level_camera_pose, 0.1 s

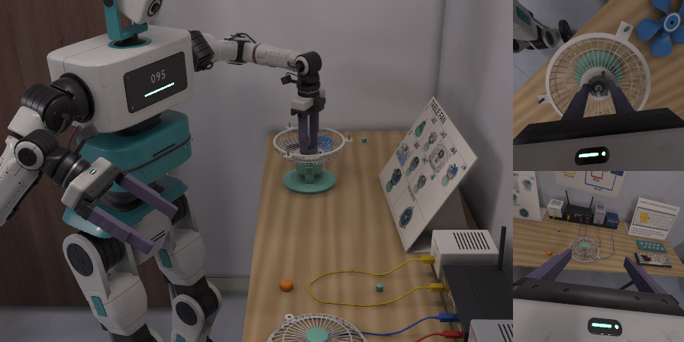R -207 592 954, 81 55 -19, -17 -9 -98, 128. L 122 789 1706, 0 100 0, 55 0 83, 49. Base. Camera 917, -2 45 89, 100 5 0
R448648488581555481483491402128 L531697677500600500555500583049 B500500500

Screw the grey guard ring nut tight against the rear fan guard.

R448648489 L531697677500600500557500582060
